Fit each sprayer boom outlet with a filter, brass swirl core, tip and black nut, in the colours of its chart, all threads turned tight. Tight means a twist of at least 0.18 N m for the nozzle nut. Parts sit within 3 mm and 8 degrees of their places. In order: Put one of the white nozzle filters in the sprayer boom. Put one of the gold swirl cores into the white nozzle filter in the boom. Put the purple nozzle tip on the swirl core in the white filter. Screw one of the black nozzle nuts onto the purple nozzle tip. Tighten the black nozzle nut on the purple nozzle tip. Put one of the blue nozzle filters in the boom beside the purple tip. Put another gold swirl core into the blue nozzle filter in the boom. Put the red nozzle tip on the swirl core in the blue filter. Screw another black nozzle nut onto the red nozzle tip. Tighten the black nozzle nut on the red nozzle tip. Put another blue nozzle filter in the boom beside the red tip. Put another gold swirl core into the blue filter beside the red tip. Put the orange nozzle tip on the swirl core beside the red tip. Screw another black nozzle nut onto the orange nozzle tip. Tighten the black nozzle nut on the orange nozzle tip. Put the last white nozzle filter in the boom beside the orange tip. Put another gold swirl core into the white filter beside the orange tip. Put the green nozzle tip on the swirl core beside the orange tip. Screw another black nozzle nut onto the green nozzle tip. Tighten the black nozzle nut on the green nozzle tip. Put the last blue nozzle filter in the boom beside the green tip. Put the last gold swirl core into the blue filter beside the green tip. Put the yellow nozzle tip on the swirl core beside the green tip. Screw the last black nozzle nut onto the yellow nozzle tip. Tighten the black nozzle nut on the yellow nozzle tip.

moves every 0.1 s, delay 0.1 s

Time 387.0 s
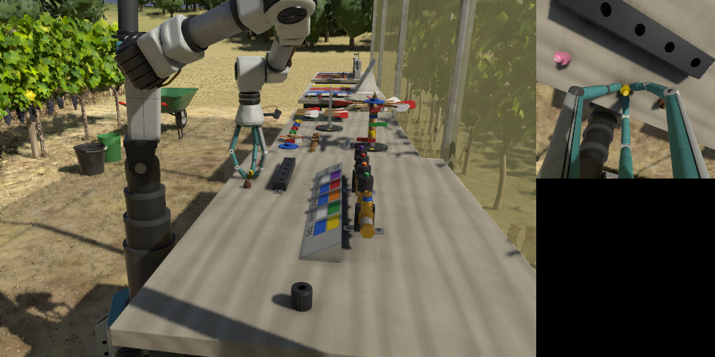C518 R487593543500600500477500403018t500484700i513508700m487508700e508478469

R498493500t500509497i491495496m512494496
R498484500m510495497
R504476493500499500500t500506498i493495497m509495497
R512473479500497500500m508494497
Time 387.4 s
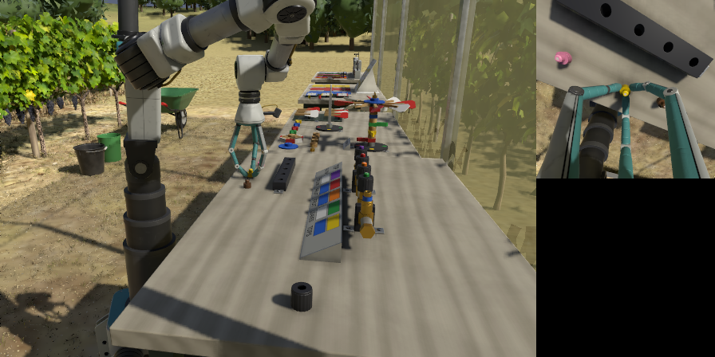C518 R487592543500600500477500403016t500485699i512507699m488508699e508477468

R522474463500495500500e462508434
R528476451500494500500i493496497e454520425
R532479445500493500500e448525424
R534480443500492500500e446529432
